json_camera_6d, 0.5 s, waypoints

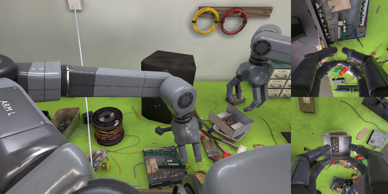R 400 20 773, 1 81 59, 48 51 -71, 51, tips 22 -35 176, 22 35 176, -22 35 176, -22 -35 176. L 159 200 664, 26 78 57, 3 -59 80, 12, tips 22 15 176, 22 -15 176, -22 -15 175, -22 15 176. Camera 643, 1 -81 -59
{"right": {"position": [0.400, 0.020, 0.773], "rotation": [0.877, -0.288, 0.384, 0.480, 0.514, -0.711], "gripper": 0.051, "thumb": [0.022, -0.035, 0.176], "index": [0.022, 0.035, 0.176], "middle": [-0.022, 0.035, 0.176], "ring": [-0.022, -0.035, 0.176]}, "left": {"position": [0.159, 0.200, 0.664], "rotation": [-0.965, 0.196, 0.175, 0.026, -0.594, 0.804], "gripper": 0.012, "thumb": [0.022, 0.015, 0.176], "index": [0.022, -0.015, 0.176], "middle": [-0.022, -0.015, 0.175], "ring": [-0.022, 0.015, 0.176]}}

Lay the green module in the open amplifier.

{"right": {"position": [0.400, 0.020, 0.773], "rotation": [0.877, -0.289, 0.383, 0.480, 0.514, -0.711], "gripper": 0.051, "thumb": [0.022, -0.034, 0.175], "index": [0.022, 0.035, 0.176], "middle": [-0.022, 0.034, 0.176], "ring": [-0.022, -0.034, 0.176]}, "left": {"position": [0.133, 0.156, 0.632], "rotation": [-0.965, 0.195, 0.176, 0.027, -0.592, 0.806], "gripper": 0.012, "thumb": [0.022, 0.016, 0.176], "index": [0.022, -0.016, 0.176], "middle": [-0.022, -0.016, 0.176], "ring": [-0.022, 0.015, 0.176]}}
